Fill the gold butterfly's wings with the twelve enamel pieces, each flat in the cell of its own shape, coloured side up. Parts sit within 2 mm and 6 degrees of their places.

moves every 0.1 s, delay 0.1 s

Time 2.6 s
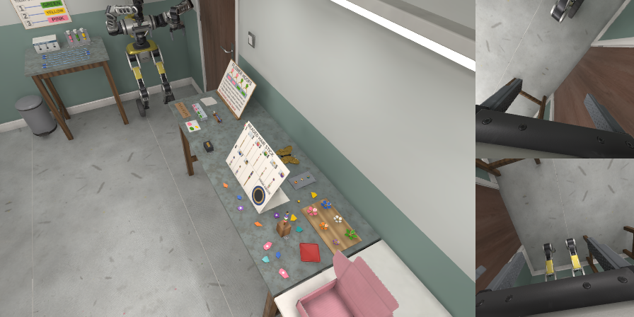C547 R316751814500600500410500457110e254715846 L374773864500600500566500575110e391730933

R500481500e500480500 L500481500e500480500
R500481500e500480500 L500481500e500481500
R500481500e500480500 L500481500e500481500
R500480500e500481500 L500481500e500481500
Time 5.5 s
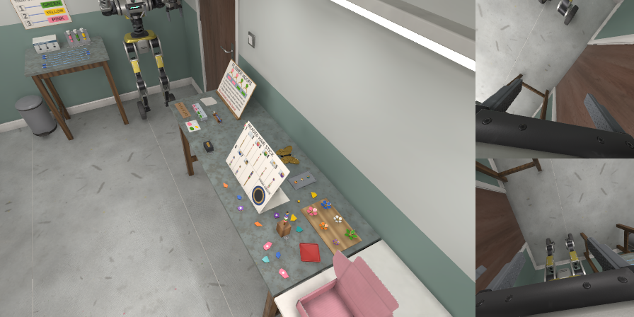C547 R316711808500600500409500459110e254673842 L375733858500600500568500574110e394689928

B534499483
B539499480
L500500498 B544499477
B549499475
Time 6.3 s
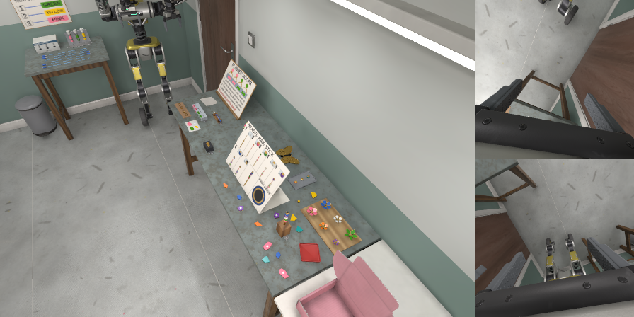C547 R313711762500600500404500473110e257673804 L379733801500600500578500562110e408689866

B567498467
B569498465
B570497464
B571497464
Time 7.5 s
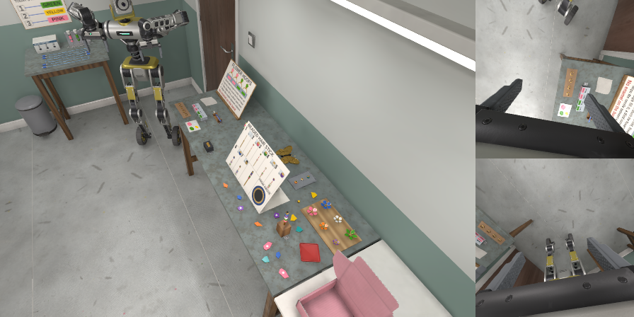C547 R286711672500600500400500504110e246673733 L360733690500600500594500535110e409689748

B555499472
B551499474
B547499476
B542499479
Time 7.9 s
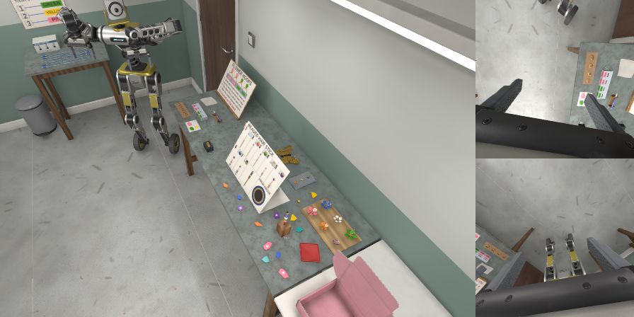C547 R274711650500600500401500512110e239673713 L349733661500600500596500527110e402689713

B536499481
L501499501 B530499484
B525500487
R501500501 B519500490
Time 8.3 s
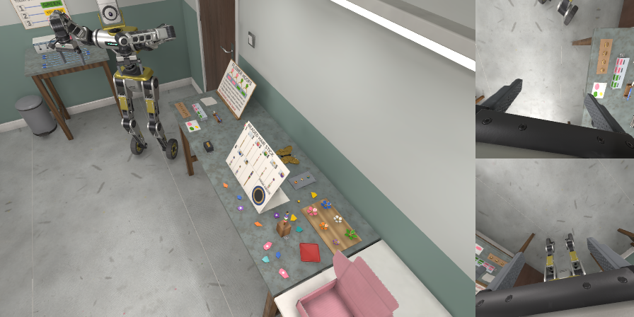C547 R264711636500600500402500518110e233673700 L341733643500600500598500522110e396689691

B513500494
B507500497
B503500500
B506500505
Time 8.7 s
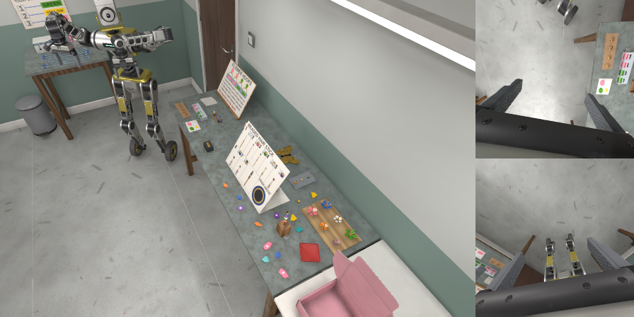C547 R262711632500600500402500520110e231673695 L338733637500600500598500520110e394689682

B513500511
B521500517
B528501523
R500500499 L501501500 B534501528
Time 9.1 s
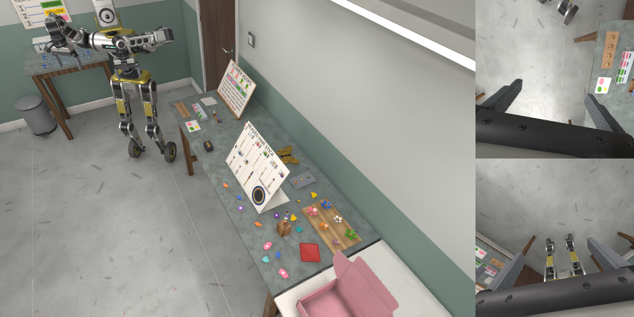C547 R265711624500600500401500516110e231673688 L341733633500600500597500524110e395689680

B540501532
B546501537
B551502542
R501501499 L500500499500499500500 B555503546
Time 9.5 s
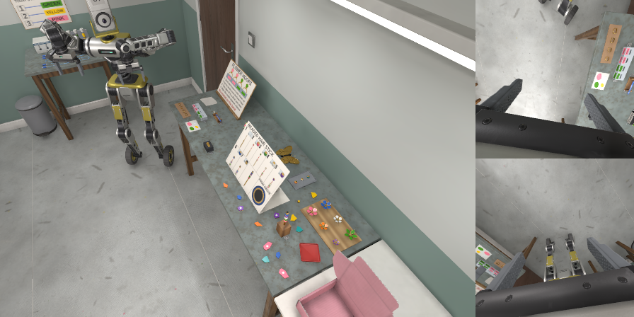C547 R276711604500600500400500505110e235673665 L351733620500600500594500534110e399689674

B559503549
B563503551
B566503554
B568503556
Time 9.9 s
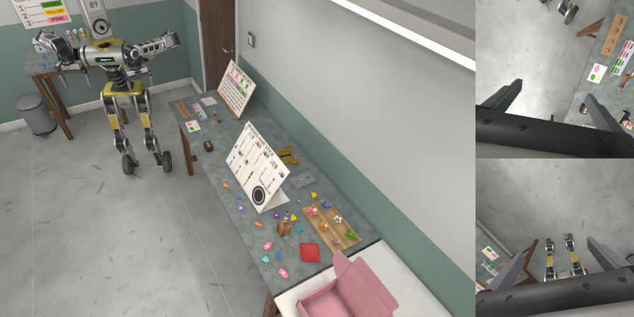C547 R296711576500600500401500490110e246673631 L367733604500600500587501549110e406689665

B569504557
R501500500 B570504558
B570504558
R501500500 B570504558
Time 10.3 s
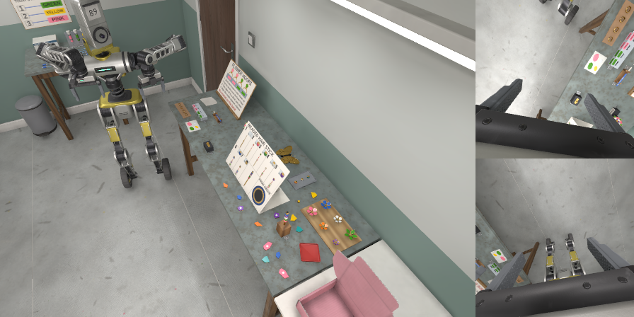C547 R324711548500600500404500472110e265673594 L389733588500600500577501564110e416689655

B569504557
B567503555
B564503553
B561503551
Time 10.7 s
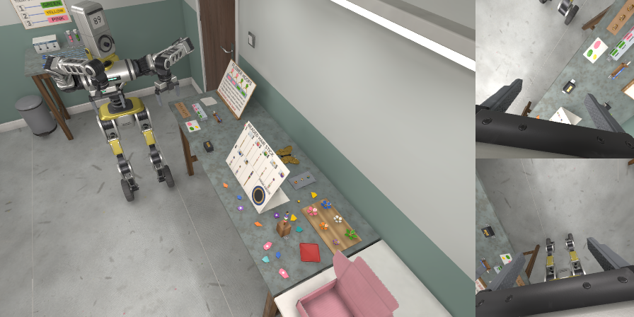C547 R356711526500600500410500456110e289673561 L413733577500600500565501576110e428689648

B558503547
B553502543
B548502540
B542501536
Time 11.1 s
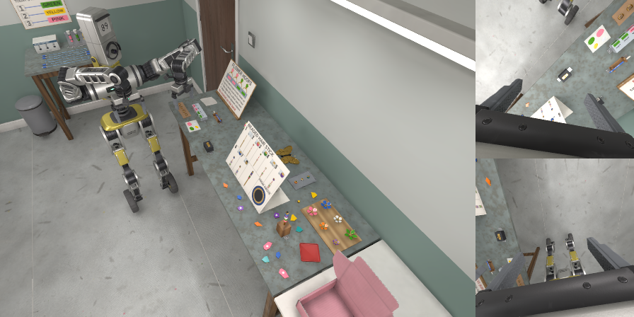C547 R384712512500600500418500443110e315673537 L433733571500600500553500585110e439689643

R499499501 B536501530
B530501525
B524500520
B518500514
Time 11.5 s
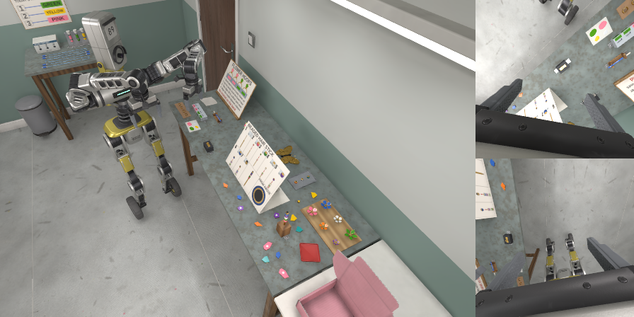C547 R404711506500600500423500436110e335673521 L447733569500600500545501589110e447689641

R498500500 L499500500 B511500508
hold
B503500499
L499499500 B508500496
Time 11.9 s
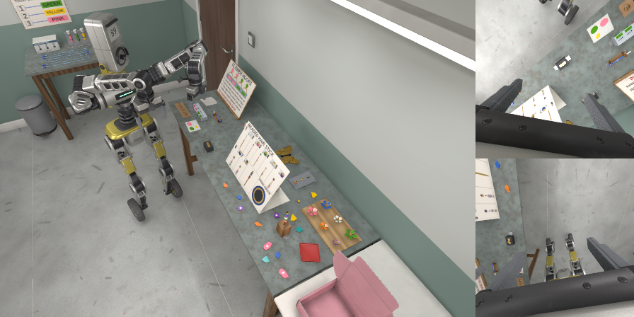C547 R407711505500600500424500435110e338673519 L450733568500600500544500590110e448689640

R501500499 B516500493
B522500490
B528500488
B533499486
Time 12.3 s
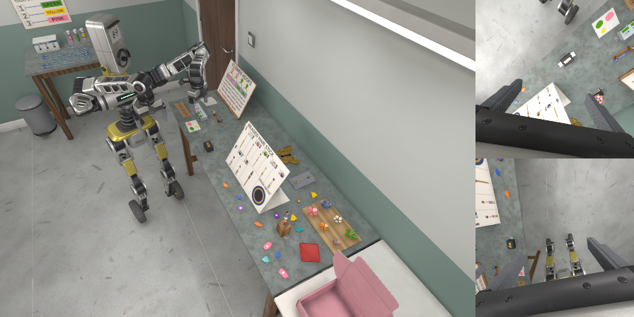C547 R409711497500600500423500437110e340673514 L454733560500600500546500589110e453689633

B539499484
B544499481
B548499479
L500500499500501500500 B552499477
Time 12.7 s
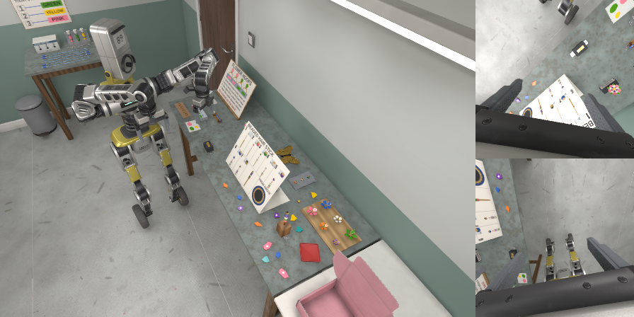C547 R416711477500600500419500441110e348673496 L464733536500600500551500586110e469689607

B556499476
B560499474
B563498472
B566498471
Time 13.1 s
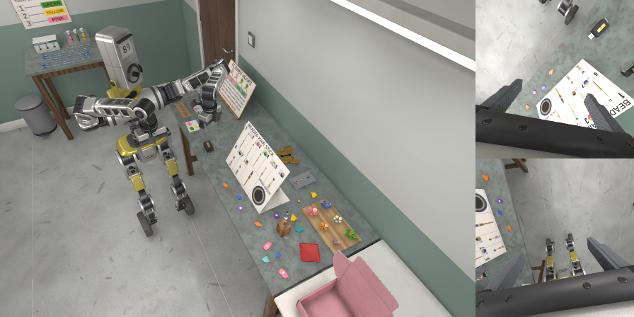C547 R421711453500600500415500447110e355673481 L473733510500600499558501582110e481689585

B568498471
B569498470
B570498469
B571498468
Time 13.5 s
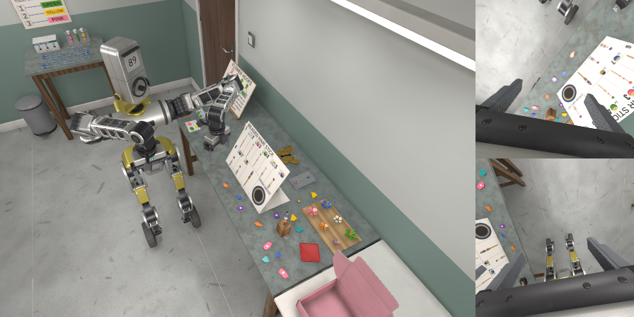C547 R426711422500600500411500455110e362673456 L483733473500600500565500576110e497689547

B572498468
B572498469
B571498470
R499500500 B569498470
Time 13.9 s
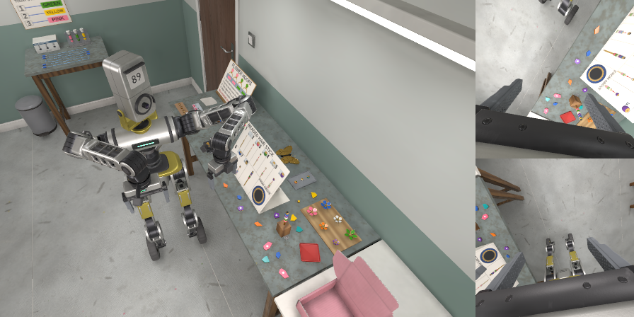C547 R428711388500600500407500464110e367673428 L489733434500600500572500569110e511689506

B567498470
B564498472
B562499473
L500500501 B559499474
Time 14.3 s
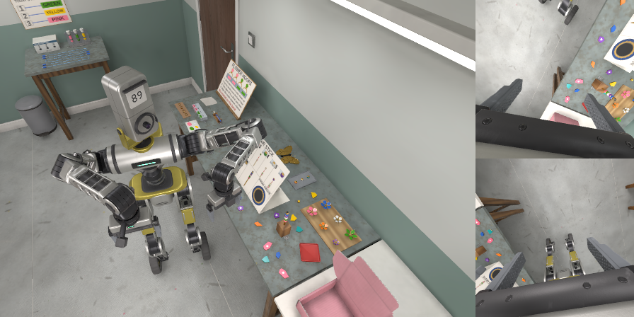C547 R426711357500600500404500473110e370673402 L492733397500600500578500563110e520689467

B555499476
B550499478
B546499480
B541499482
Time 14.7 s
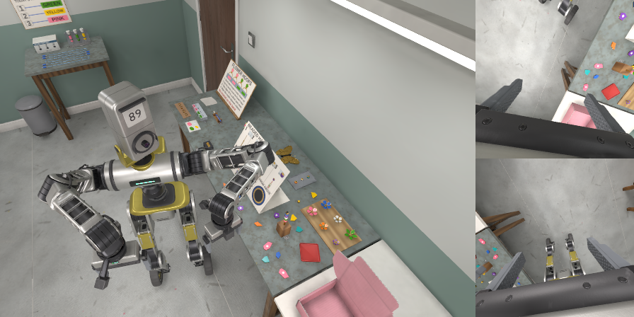C547 R423711333500600500402500480110e370673381 L492733367500600500582500557110e525689434

R501500501 B536499484
B530500487
B525500489
B519500492
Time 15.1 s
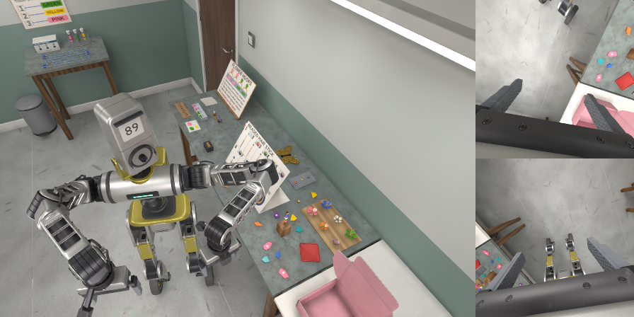C547 R420711317500600500401500484110e369673367 L490733348500600500585500553110e527689412

B513500494
B507500497
R500499501
hold
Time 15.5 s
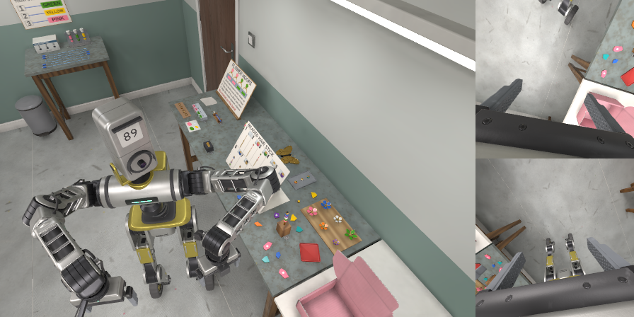C547 R419711312500600500401500486110e369673361 L489733342500600500586500551110e527689403

hold
hold
hold
L506508509500496500500
L513517520500492500500
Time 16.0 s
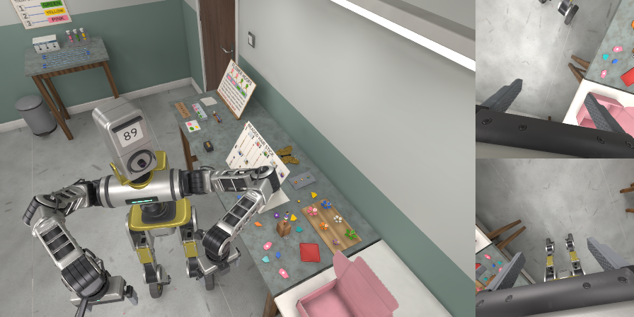C547 R419711312500600500401500486110e369673361 L489733343500600500586500551110e527689404

L520525530500486500500
L525530537500481500500
L528532541500478500500
L531531543501475500500
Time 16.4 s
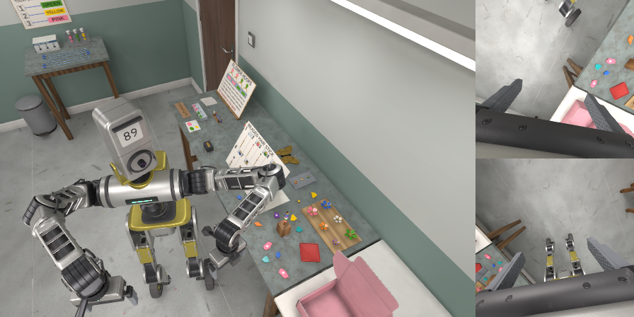C547 R419711312500600500401500486110e369673361 L497743355500600499573501568110e536699416

L532528544501473500500
L533526544501471500500
L535524545501470500500e496559549
L537522545501469500500e488548553
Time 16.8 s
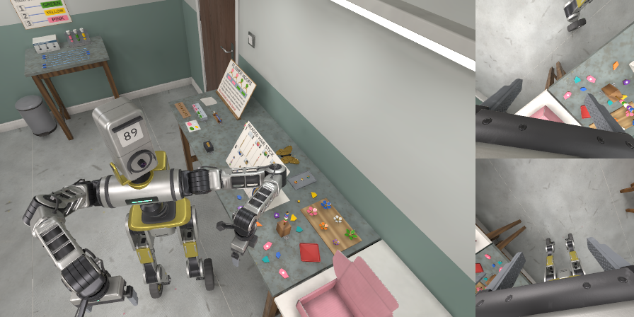C547 R419711312500600500401500486110e369673361 L511756375499600499540501592110e541724437

L538519546501468500500e482531556
L539516546501468499500e477515557
L540514545501468499500e474502556
L541512545501468500500e473490551
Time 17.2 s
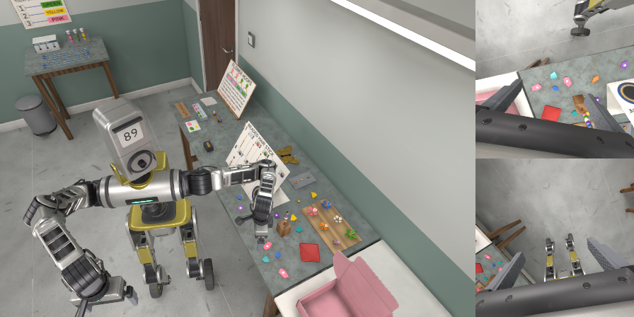C547 R420711312500600500401500486110e369673361 L527765395499600499493501600110e533739461

L542510545501469500500e473479546
L542508545501470499500e474468539
L542506545501471499500e476469531
L543504544500472499500e482482519
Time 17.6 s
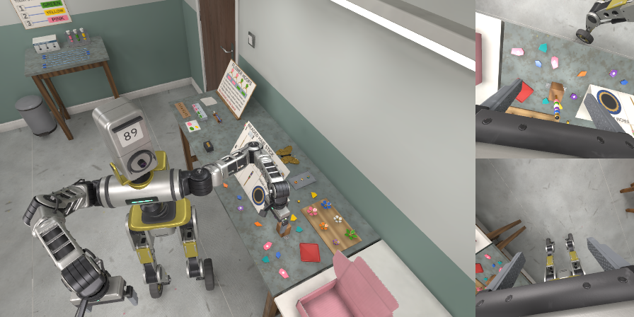C547 R419711312500600500401500486110e369673361 L547770418499600500442500582110e518728484

L544503544500473499500e488494511
L543502543500476500500e493500506
L539501539500480500500
L534501534501484500500
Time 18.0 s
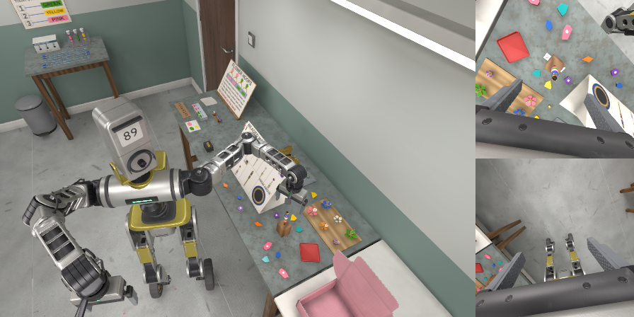C547 R419711312500600500401500486110e369672361 L566771438499600499415500553110e514726487

L527501526501489500500
L519500518500494499500
L510500509500498499500
hold
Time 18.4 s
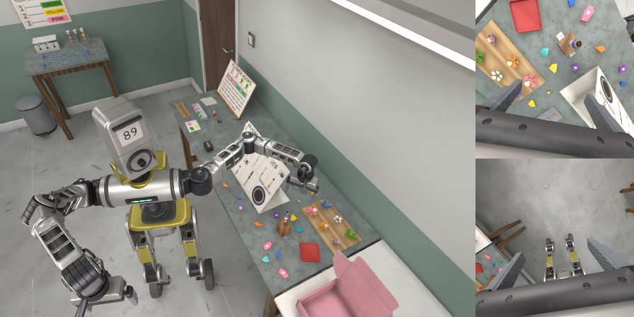C547 R419711312500600500401500486110e369672361 L576771448500600499409500540110e515724487

hold
L500500499500500500500
L500498499500500500460
L500488499500500500460e502500499
